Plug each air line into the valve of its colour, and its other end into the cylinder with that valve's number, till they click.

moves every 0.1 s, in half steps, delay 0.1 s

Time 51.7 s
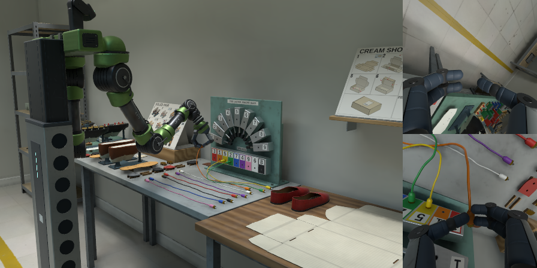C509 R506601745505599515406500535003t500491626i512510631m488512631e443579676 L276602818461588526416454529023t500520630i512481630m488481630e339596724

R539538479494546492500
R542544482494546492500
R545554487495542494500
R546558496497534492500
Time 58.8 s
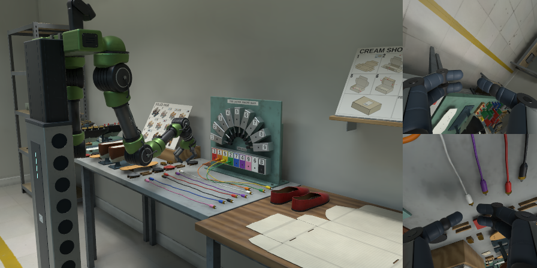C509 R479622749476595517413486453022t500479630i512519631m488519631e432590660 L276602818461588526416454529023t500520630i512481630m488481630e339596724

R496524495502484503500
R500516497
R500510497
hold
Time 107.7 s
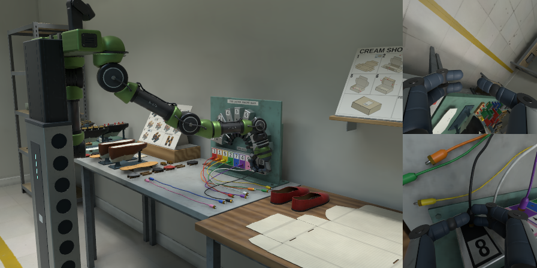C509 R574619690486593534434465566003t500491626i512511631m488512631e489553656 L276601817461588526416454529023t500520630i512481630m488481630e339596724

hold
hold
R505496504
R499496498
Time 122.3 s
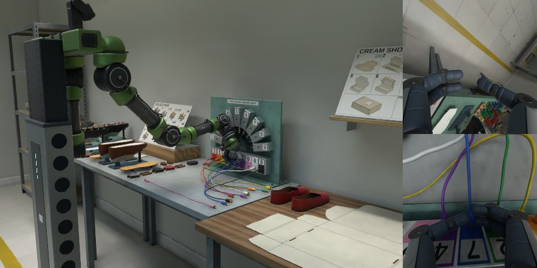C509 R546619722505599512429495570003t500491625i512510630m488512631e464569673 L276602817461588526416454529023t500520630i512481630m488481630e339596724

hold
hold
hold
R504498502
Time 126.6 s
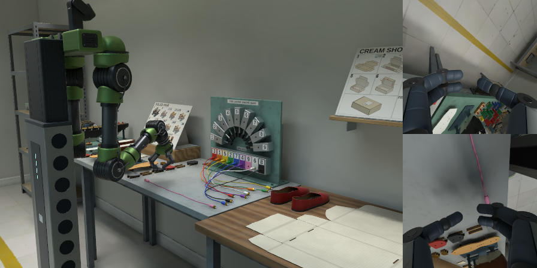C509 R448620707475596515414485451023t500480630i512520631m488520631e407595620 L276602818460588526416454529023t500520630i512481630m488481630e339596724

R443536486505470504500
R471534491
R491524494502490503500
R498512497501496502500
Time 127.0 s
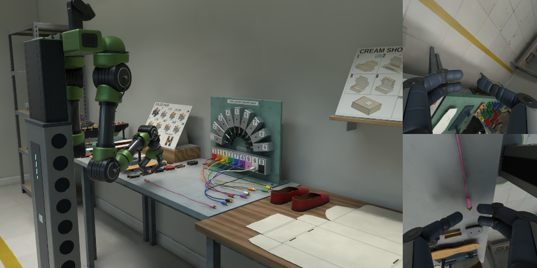C509 R436626705470595513425485435023t500480630i512520631m488520631e404594612 L276602818461588526416454529023t500520630i512481630m488481630e339596724

hold
hold
hold
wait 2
R502500499
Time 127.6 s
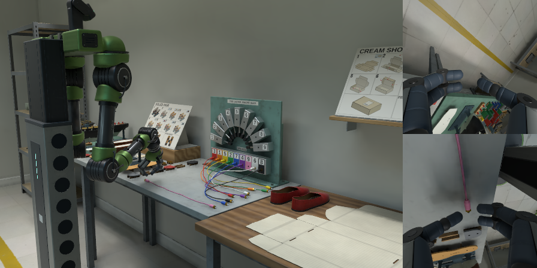C509 R436627705470594512426485434023t500480630i512520631m488520631e404594611 L276602818461588526416454529023t500520630i512481630m488481630e339596724

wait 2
R497516502
R492532506
R490544507
R492544506500502500500
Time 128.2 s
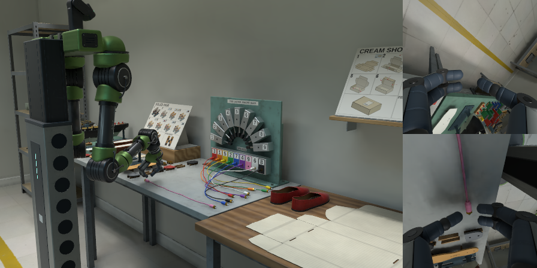C509 R436631706470594512426485434023t500480630i512520631m488520631e404594611 L276602818461588526416454529023t500520630i512481630m488481630e339596724

R494538502
R497530500
R499520498
R499512498
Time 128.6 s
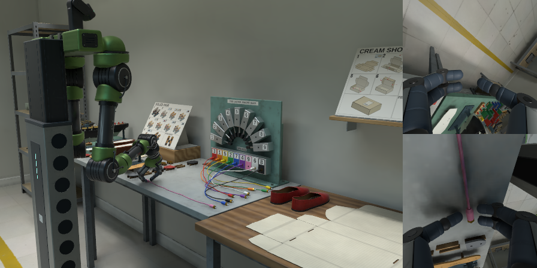C509 R435635707470594513426485435023t500480629i512520631m488520631e404593610 L276602818461588526416454529023t500520630i512481630m488481630e339596724

hold
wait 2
R498508497t500503501i500495500m500495500
hold
Rt500503501i500495500m500495500
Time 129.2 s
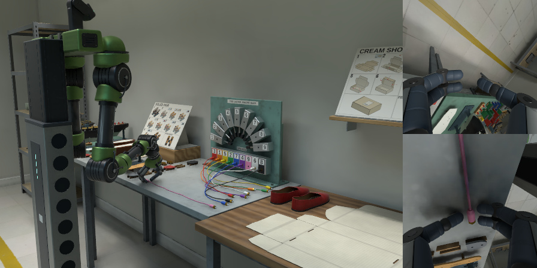C509 R435636707470595513426486435020t500482628i512519631m488519631e404593610 L276602818461588526416454529023t500520630i512481630m488481630e339596724

R498504494t500503502i500495500m500495500
Rt500503502i500495500m500495500
R498500494t500503502i500495500m500495500
R499494496t500498501i500495500m500500499
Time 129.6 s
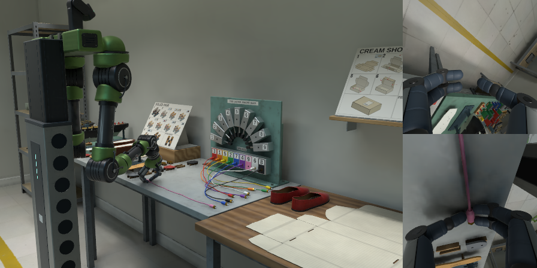C509 R435636707470595513426485435009t500487629i512512631m488513631e404593610 L276602818461588526416454529023t500520630i512481630m488481630e339596724

R499484496t500509494i500493496m500492495
R502468496500502500500t500519485i500486490m500484490
R510452497500506500500t500522482i500485488m500483489
R534440495499514498500t500516489i500485490m500484490
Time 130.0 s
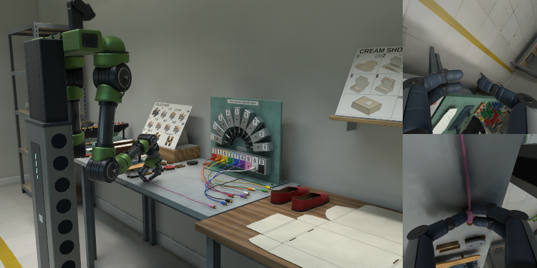C509 R435634707470595513426485435004t500490626i512510631m488512630e404593610 L276602818461588526416454529023t500520630i512481630m488481630e339596724

R560434494499520498500
R589432493498530497500
R612434491496536498500
R628442489495542496500
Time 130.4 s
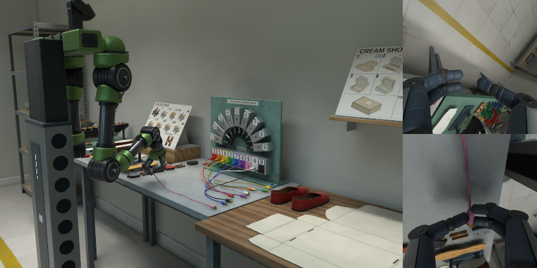C509 R443625706472595515419485443004t500490626i512511631m488512631e405594615 L276602818461588526416454529023t500520630i512481630m488481630e339596724

R634450487495546496500
R634458487495548496500t500518487i500483488m500481488
R629464488495548496500t500520485i500481487m500479487
R627470488494550495500t500521482i500479485m500478485
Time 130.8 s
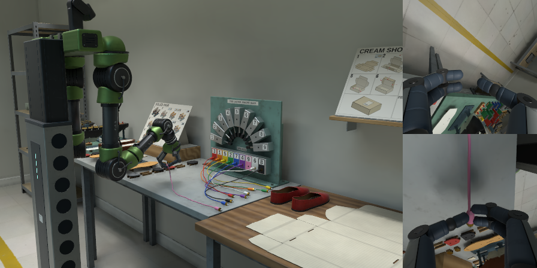C509 R463616705477596519408485464004t500490626i512511631m488512631e410596627 L276602818461588526416454529023t500520630i512481630m488481630e339596724

R622476488494550495500
R619478488494550495500m500477484
R617482487494550495500
R617484487495550494500
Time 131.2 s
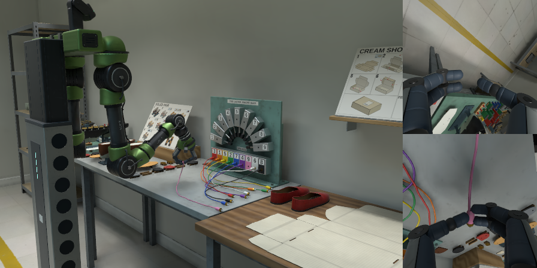C509 R483612703485597521401486491004t500490625i512511631m488512631e420596637 L277602818461588526416454529023t500520630i512481630m488481630e339596724

R617486487495550494500t500520485i500481487m500479486
R618486489496550495500t500518487i500483488m500481488
R621488490495550496500t500517488i500484489m500482488
R623490490495550496500t500519486i500482488m500480487
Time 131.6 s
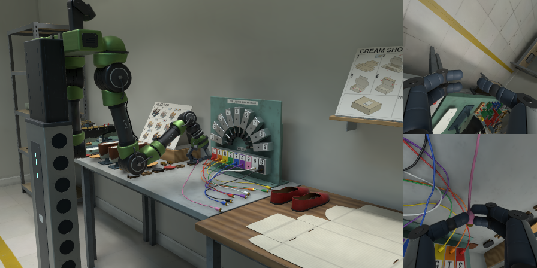C509 R502610702493597522402489518004t500490626i512511631m488512631e430594644 L277602818461588526416454529023t500520630i512481630m488481630e339596724

R627492488494550495500t500521483i500480486m500478485
R631492487494550495500t500522482i500479485m500477484
R637494488495548494500
R642500489495546494500
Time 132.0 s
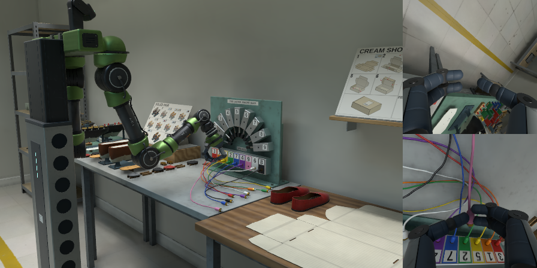C509 R523609700500598520411491544004t500491626i512511631m488512631e443589652 L277602818461588526416454529023t500520630i512481630m488481630e339596724

R641508490496542495500
R626522498496534495500
R609536508498526497500
R579546514498516497500
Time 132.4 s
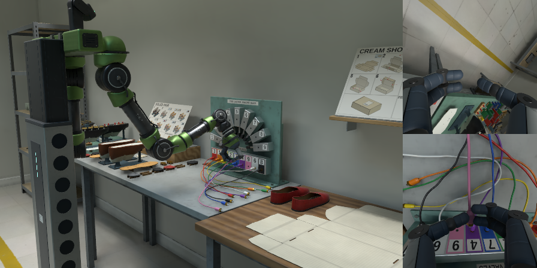C509 R545610699507598517424494564004t500491626i512511631m488512631e458581658 L277602818460588526416454529023t500520630i512481630m488481630e339596724

R551546520
R527536517
R511522512
R505510506t500521483m500478485
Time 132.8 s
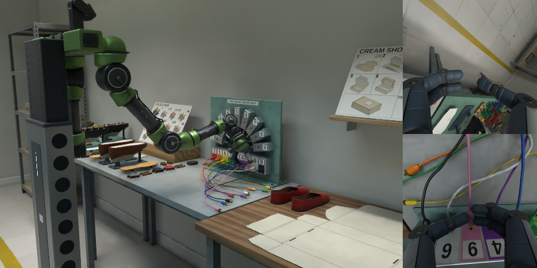C509 R556617702508599515428496570004t500491626i512511631m488512631e465575662 L277602818460588526416454529023t500520630i512481630m488481630e339596724

Rt500518487i500482488m500481488
Rt500515490i500484490m500483490
R499500498
Rm500483489
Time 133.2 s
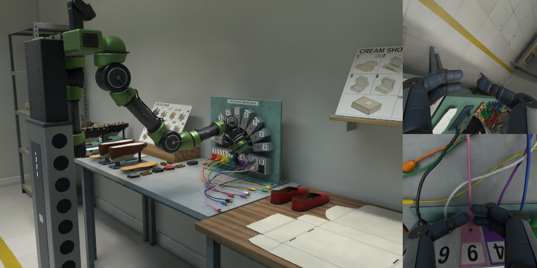C509 R557618703509598515428496570004t500490626i512511631m488512631e466574662 L277602818460588526416454529023t500520630i512481630m488481630e339596724

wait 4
R496498498
hold
hold
R499498498
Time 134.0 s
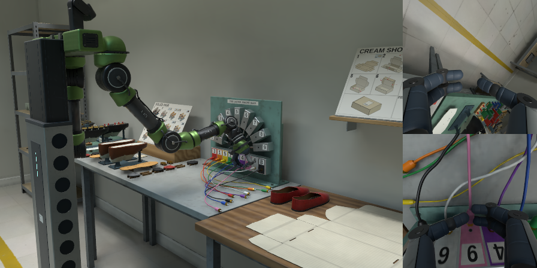C509 R556618703509598515428496570004t500490626i512511631m488512631e465574662 L277602818460588526416454529023t500520630i512481630m488481630e339596724

hold
hold
R503498500498500504500
R505496504497500507500
R509496509
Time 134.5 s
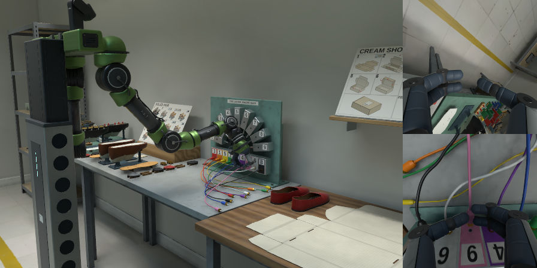C509 R557618703508599514428496570004t500490626i512511631m488512631e466574662 L277602818460588526416454529023t500520630i512481630m488481630e339596724

R511498509
R511500509
R510498507
R511498509
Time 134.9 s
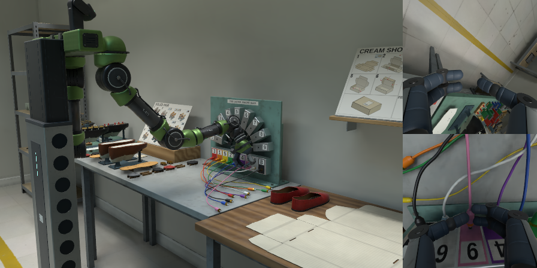C509 R558618704506599514429495570004t500490626i512511631m488512631e469571664 L277602818460588526416454529023t500520630i512481630m488481630e339596724

R511498509
R513500511
R515498514t500518487i500482488m500481488
R519498516t500520484i500481486m500479486
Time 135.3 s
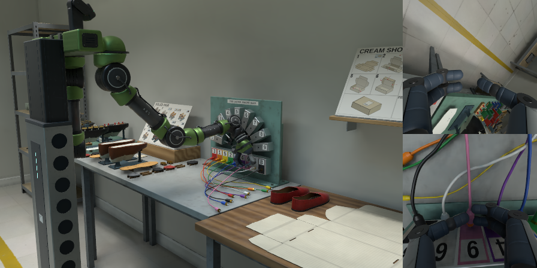C509 R560619705505599513429495570004t500491626i512511631m488512631e471569666 L276601817461588526416454529023t500520630i512481630m488481630e339596724

R519496516t500522481i500479484m500477483
R518496514
Rm500477484
Rt500521482
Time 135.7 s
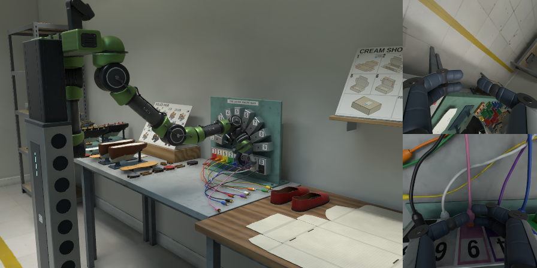C509 R560619706505599513429494570003t500491625i512511631m488512631e472567666 L276601817461588526416454529023t500520630i512481630m488481630e339596724

hold
R505496504
R497496500
R496496498
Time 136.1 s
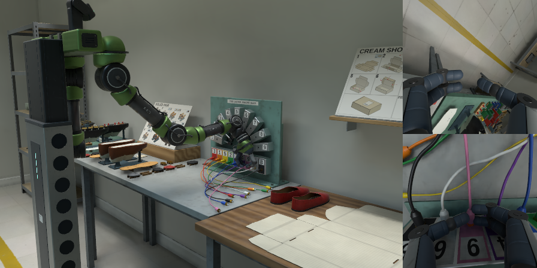C509 R561619706506599514429494570003t500491625i512511631m488512631e472567666 L276601817461588526416454529023t500520630i512481630m488481630e339596724

R496496498
R497496500
R498496501
R500496503
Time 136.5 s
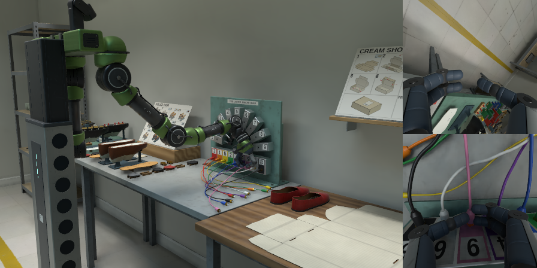C509 R561619706506599514429495570003t500491625i512511631m488512631e471568666 L277601818460588526416454529023t500520630i512481630m488481630e340596724

hold
hold
hold
R500494500t500519484i500481486m500479485 L522490499500504500500
Rt500509494i500491493m500490492 L546478499497510500500
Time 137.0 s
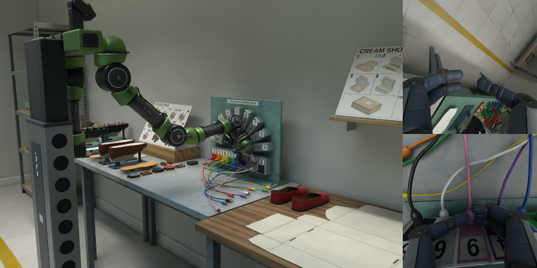C509 R561619706506599514429495570003t500491625i512511631m488512631e471568666 L277601817460588526416454529023t500520630i512481630m488481630e339596724

R499492498t500495502i500504498m500503498 L578466498496520498500
Rt500489504i500508500m500507499 L602458498494528495500
R499492498t500488504i500509500m500508500 L620456495492534489500
R498492497t500491503i500507501 L630458495489540485500
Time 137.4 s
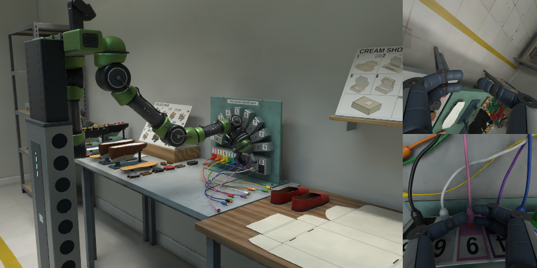C509 R561618707506599514428495570010t500487627i512514630m488514630e471568666 L287597818463589528419455537023t500520630i512481630m488481630e341596722

R495480494t500497501i500503500m500503500 L630464495487544482500
R489466488 L625468496487546482500
R478450476t500501500 L618474496487548482500
R465442461 L614476497487548482500
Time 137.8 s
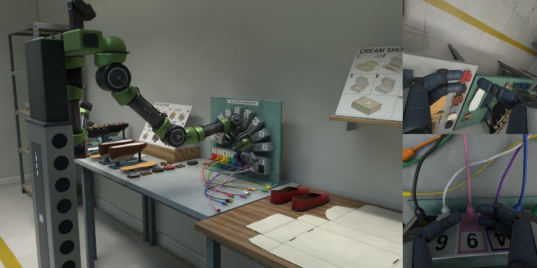C509 R560615706506599514429495570024t500479630i512520630m488520630e470569665 L310591817479593529427465559023t500520630i512481630m488481630e342596722

R450448435506496495500 L613480495486548483500
R441460407515490489500 L613482495486548483500
R435478386523484481500 L613482493487550485500
R433490373530478476500 L615484489488550487500
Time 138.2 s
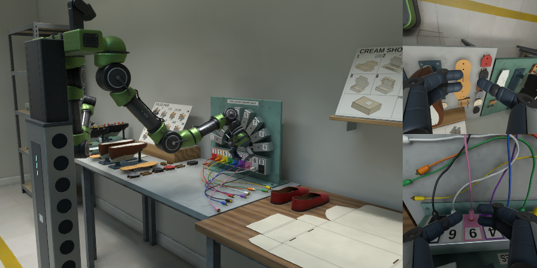C509 R554608698508598517427494568023t500480630i512520630m488520630e464576660 L326588817492596526441475577023t500520630i512481630m488481630e342596724

R430496368532476472500 L616484483488550487500
R427498368533476471500 L621486480486550488500
R424496374532480469500 L626488473487550489500
R428496387529482472500 L629490467486548491500
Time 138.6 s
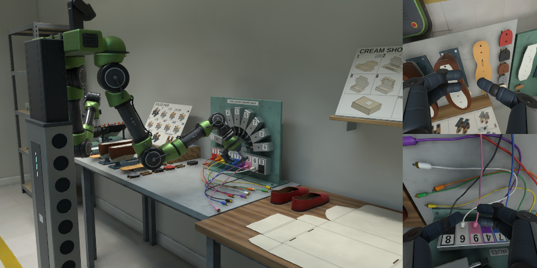C509 R544607678518592534419495558023t500480630i512520630m488520630e445590642 L345586815505598519463484591023t500520630i512481630m488481630e343595728

R438494407524486475500 L632494457487548492500
R454496429519490482500 L633496449485546493500
R471496457 L633500439486546495500
L630504431486544495500
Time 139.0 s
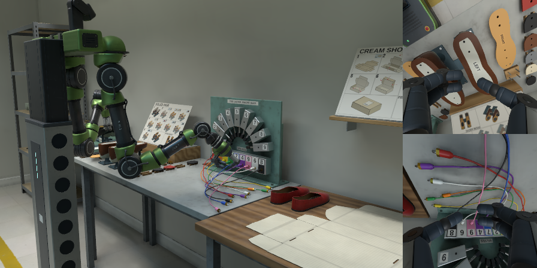C509 R534606662527583549413499550023t500480630i512520630m488520630e426595633 L366585808512599510488492599023t500520630i512481630m488481630e346595730

L626508422488542497500
L620512414486540498500
L611516405487538499500
L603522396487538499500
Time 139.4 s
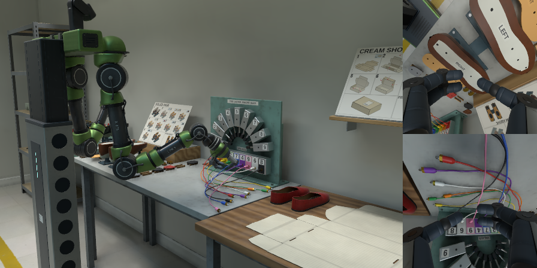C509 R532606660528581551413499549023t500480630i512520630m488520630e423596632 L387586797514599499511499599023t500520630i512481630m488481630e350595729

L594530391488538501500
L586536386488538501500
L575544382488540501500
L563552378487542499500
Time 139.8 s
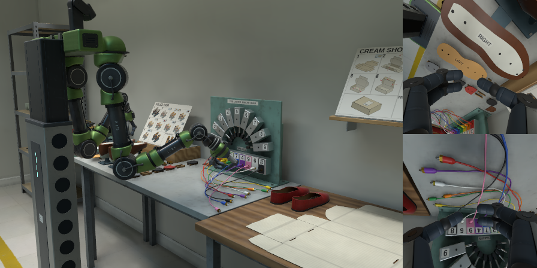C509 R532606660528581551413499549023t500480630i512520630m488520630e423596632 L403590780512599490532505595023t500520630i512481630m488481630e350595724

L550560378486544498500
L536566383484544494500
L523568395484542492500
L511564409482540488500
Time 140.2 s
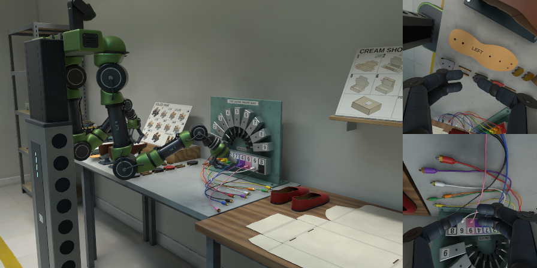C509 R532606660528581551413499549023t500480630i512520630m488520630e423596632 L413599761509598481553512584023t500520630i512481630m488481630e344596717

L503552429485532489500
L500538448487522489500
L499522471491512491500
hold
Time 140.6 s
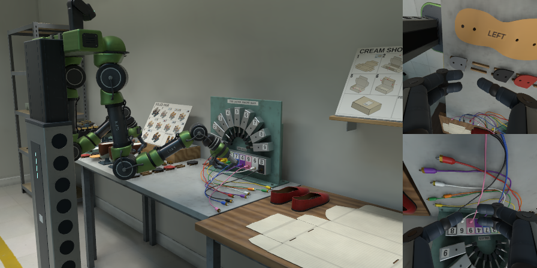C509 R532606660528581551413499549023t500480630i512520630m488520630e423596632 L414608748509595471569515571023t500520630i512481630m488481630e335596710

hold
hold
hold
hold
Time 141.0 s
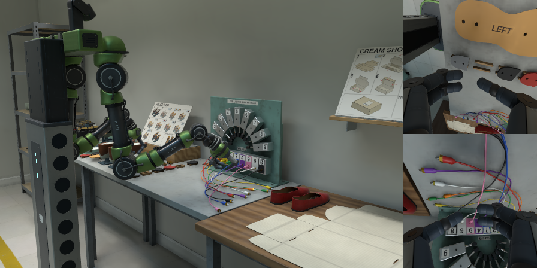C509 R532606660528581551413499549023t500480630i512520630m488520630e423596632 L414609746511594469571515569023t500520630i512481630m488481630e333595709

hold
L497500500
L496502501
hold
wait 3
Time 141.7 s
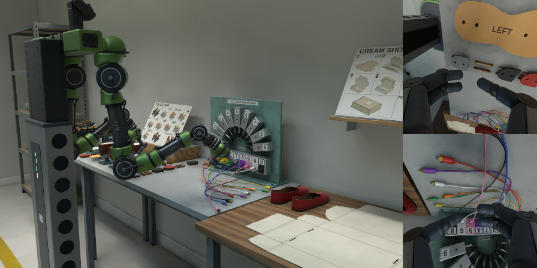C509 R532606660528581551413499549023t500480630i512520630m488520630e423596632 L414610746511594469571515569023t500520630i512481630m488481630e333595709

B500496499
B500490497
B501482495
B501475493
B502467491
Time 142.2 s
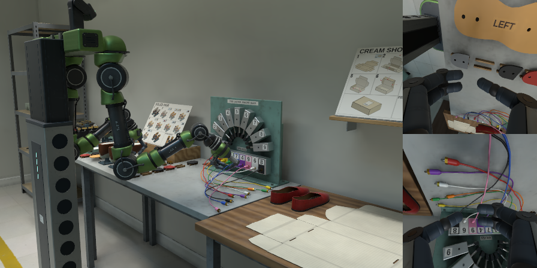C509 R534605656529581551413500550023t500480630i512520630m488520630e425596629 L417610743511594468571515568023t500520630i512481630m488481630e336595706

L502498496 B502460489
B502454487
B502449485
B502445484
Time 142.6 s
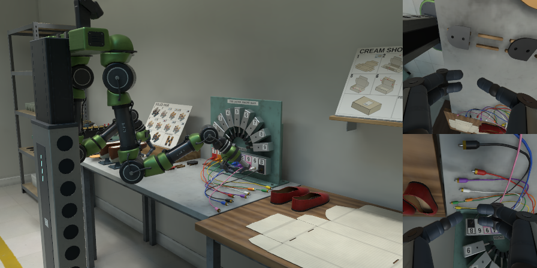C509 R545606639530581550415499553023t500480630i512520630m488520630e435596615 L430610730509594468573515566023t500520630i512481630m488481630e348595695

B502440483
B502436481
B502432480
B502430480
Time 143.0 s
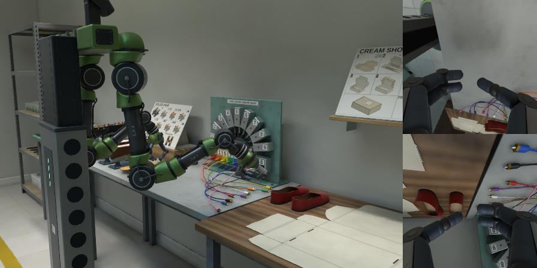C509 R563606606533581548418499557023t500480630i512520630m488520630e453596586 L453610704508594468577515562023t500520630i512481630m488481630e372595672

B502429480
B502428479
B502428479
B503429480
